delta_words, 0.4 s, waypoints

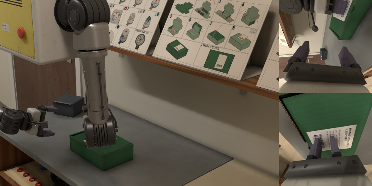R -167 773 1615, 1 100 1, 75 -1 66, 28. L -340 692 1596, 72 26 64, -20 97 -17, 87. Base. Camera 855, 0 34 94, 100 -1 0

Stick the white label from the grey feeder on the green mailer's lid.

R right 1 up 14 near 1 tipaway 0 open 1 L right 0 tipaway 0 open 6 B500500500
